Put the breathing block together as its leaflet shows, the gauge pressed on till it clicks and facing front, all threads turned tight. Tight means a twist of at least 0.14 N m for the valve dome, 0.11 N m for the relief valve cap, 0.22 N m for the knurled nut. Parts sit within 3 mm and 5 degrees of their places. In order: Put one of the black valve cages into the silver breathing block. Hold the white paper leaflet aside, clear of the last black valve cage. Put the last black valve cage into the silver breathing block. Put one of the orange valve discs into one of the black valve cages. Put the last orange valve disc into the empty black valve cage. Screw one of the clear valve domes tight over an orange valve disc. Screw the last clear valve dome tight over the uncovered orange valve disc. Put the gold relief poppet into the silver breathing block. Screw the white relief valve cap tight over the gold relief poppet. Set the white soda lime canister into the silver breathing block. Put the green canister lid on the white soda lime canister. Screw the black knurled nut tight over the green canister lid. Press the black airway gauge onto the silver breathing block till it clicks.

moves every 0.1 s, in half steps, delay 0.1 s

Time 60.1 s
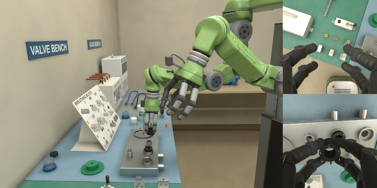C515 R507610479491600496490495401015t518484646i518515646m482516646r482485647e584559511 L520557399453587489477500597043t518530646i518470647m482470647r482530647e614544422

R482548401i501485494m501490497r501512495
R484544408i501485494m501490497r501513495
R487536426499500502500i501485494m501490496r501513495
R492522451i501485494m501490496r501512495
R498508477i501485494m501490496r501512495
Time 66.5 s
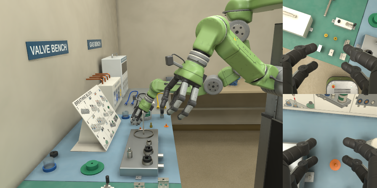C515 R488626560444583507505495600044t519470646i518530646m482530647r482469646e596569531 L521557400453587489477500597043t518530646i518470647m482470647r482530647e613544422

R509502508
hold
hold
hold
R503498499
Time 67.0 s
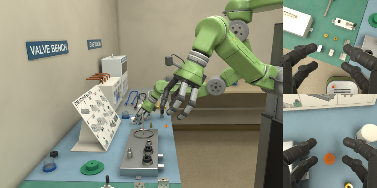C515 R491628564443582508514500599044t519470646i518530646m482530647r482469646e599570531 L520557399453587489477500597043t518530646i518470647m482470647r482530647e613544422

hold
hold
hold
R501508496t500504500i500496500m500495500r500505500
R501518496
R502522497499500502500t500504500i500496500m500495500r500505500
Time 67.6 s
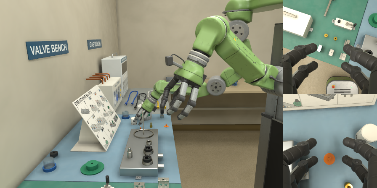C515 R491628564443582508514500599042t519471646i518530646m482530647r482470646e599570531 L520557399453587489477500597043t518530646i518470647m482470647r482530647e613544422

R501520498t500504500i500496500m500495500r500505500
R501518498t500504500m500495500r500504500
R501518498t500504500i500496500m500495500r500504500
R503514499t500504500i500496500m500495500r500504500
R503510499t500504500m500495500r500504500
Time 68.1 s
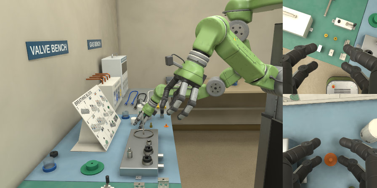C515 R491634563443582508514500599030t519478646i518524646m482522647r482477646e598571531 L520557399453587489477500597043t518530646i518470647m482470647r482530647e613544422

R503510499t500504500i500496500m500495500r500504500
R503508499t500504500m500495500r500504500
Rt500504500i500496500m500495500r500504500
Rt500504500i500496500m500495500r500504500
Rt500504501i500496501m500495500r500504500
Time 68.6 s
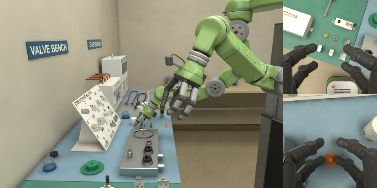C515 R491637563443582508514500599017t519485646i518518646m482514647r482484646e598572531 L520557399453587489477500597043t518530646i518470647m482470647r482530647e613544422

Rt500504501i500496501m500495500r500504500
Rt500504500i500496500m500495500r500504500
Rt500506500i500494500m500495500r500505500
Rt500505500i500494500m500499500r500499500
Rt500505500i500495500r500499500
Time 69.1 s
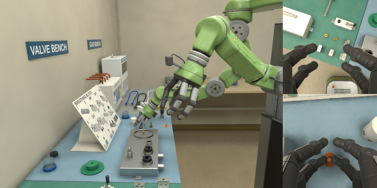C515 R491637563443582508514500599005t519491647i518512647m482509647r482487647e598572531 L520557399453587489477500597043t518530646i518470647m482470647r482530647e613544422

Ri500494500m500500499
Rt500502499i500497499m500495498r500505499
R501494498t500505497i500492496m500489496r500511496
R501488498t500503498i500496497m500493498r500507498
R503478499
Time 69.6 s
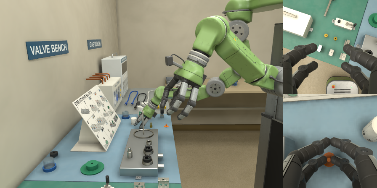C515 R491637563443582508514500599000t519495647i518507647m482508647r482487647e598572531 L520557399453587489477500597043t518530646i518470647m482470647r482530647e613544422

R503472499
R503474499
R502476501
hold
hold
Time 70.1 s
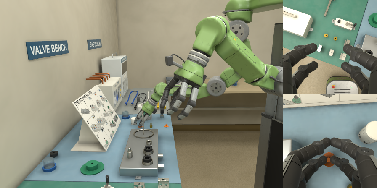C515 R491631563443582508514500599000t519495646i518508646m482508647r482487647e599571531 L520557399453587489477500597043t518530646i518470647m482470647r482530647e613544422

R501498498
hold
hold
hold
R488484482500498500500
R471466461500496500500e479496498
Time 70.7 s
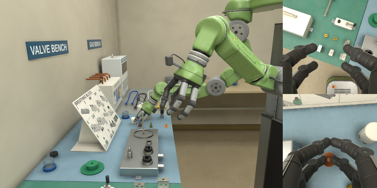C515 R491630563443582508514500599000t519495646i518508646m482508647r482487647e599570531 L520557399453587489477500597043t518530646i518470647m482470647r482530647e613544422

R453450440500494500500e467490495
R444442422500492500500e457482493
R445440409498490499500e457478488
R455448401498488499500
R470458394500488500500
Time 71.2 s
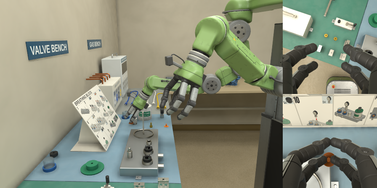C515 R477616542443582503507500600000t519495646i518508646m482508647r482487647e590567529 L520557399453587489477500597043t518530646i518470647m482470647r482530647e613544422

R483468388500486500500
R496480382500486500500
R509490381498486499500t500502499
R523498383498486499500
R535502386499486502500
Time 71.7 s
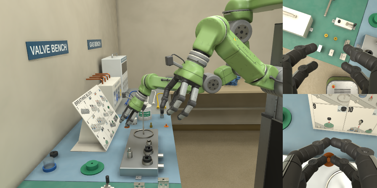C515 R475610511444583497494500600000t519495646i518508646m482508647r482487647e587564522 L520557399453587489477500597043t518530646i518470647m482470647r482530647e613544422

R551508395499486502500
R565510399499486502500
R576512407497488501500
R582514420498490499500
R574514439500490500500
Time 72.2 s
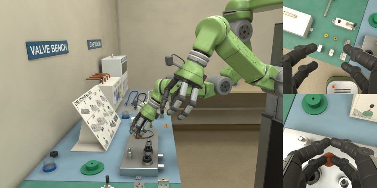C515 R491613482444582490483500598000t519495646i518508646m482508647r482487647e597566517 L520557399453587489477500597043t518530646i518470647m482470647r482530647e613544422

R556510456
R530506477498496499500
R509502494
hold
R502500501500500500500
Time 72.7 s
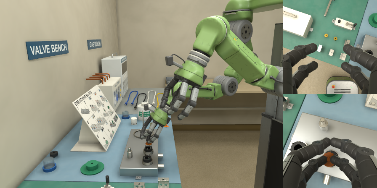C515 R501615474444582487478500598000t519495646i518508646m482507647r482487647e605567518 L520557399453587489477500597043t518530646i518470647m482470647r482530647e613544422

R502498501
hold
R502500504500498500500
R499504504500496500500
R499510504500494500500
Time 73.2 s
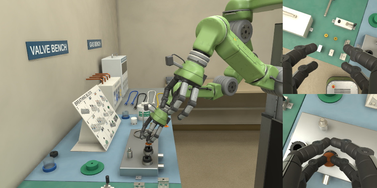C515 R501616475444582487477500597000t519495646i518508646m482507647r482487647e605568518 L520557399453587489477500597043t518530646i518470647m482470647r482530647e613544422

R499514504
R501516503
R502512501
R502508501
hold
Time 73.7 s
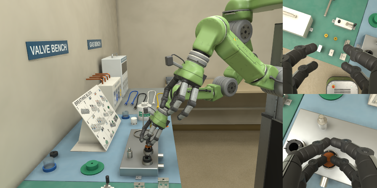C515 R501619475445582486475500597000t519495646i518508646m482507647r482487647e605568518 L520557399453587489477500597043t518530646i518470647m482470647r482530647e613544422

R503500499
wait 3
Rt500499499i500499499m500496498r500505498
Rt500494500i500504500m500502499r500501499
Rt500490500i500508500m500507499r500498499
Rt500491501i500508501m500507500r500497500
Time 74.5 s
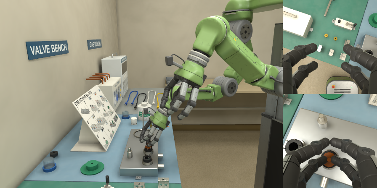C515 R501620475445582486475500597002t519491646i518509646m482509647r482487647e605569518 L520557399453587489477500597043t518530646i518470647m482470647r482530647e613544422

Ri500505501m500506500r500497500
Rt500499500
Rm500501500
hold
R502496501
R502492501
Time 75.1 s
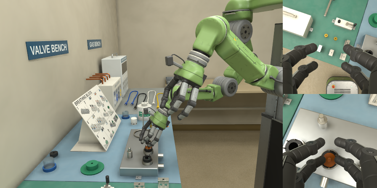C515 R501620475445582486475500597015t519485646i518516647m482516647r482484647e605569518 L520557399453587489477500597043t518530646i518470647m482470647r482530647e613544422

R502484501
R502478501
R502482501
hold
hold
